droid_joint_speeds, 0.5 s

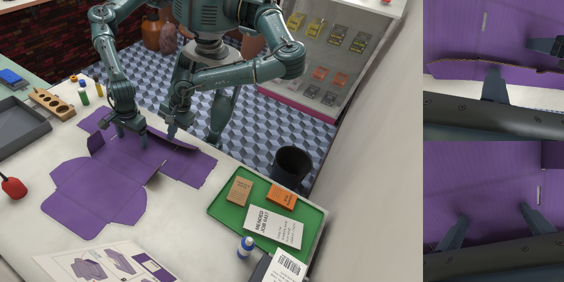R joints 81 2 -101 54 88 -74 53, 548 -2 815, 2 0 -100, 0 -100 0, 90. L joints 89 37 -107 100 80 -60 64, 488 120 851, 17 -17 -97, -5 -99 16, 0. Torso joints 380. Base. Camera 977 467 1495, -62 -25 -74, -45 89 8

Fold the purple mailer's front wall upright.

[0.00, -0.01, 0.00, -0.01, 0.00, 0.00, -0.01, 0.18, -0.03, -0.03, 0.00, -0.07, 0.00, 0.02, -0.04, 1.00, -0.001, 0.000, 0.000, 0.000]
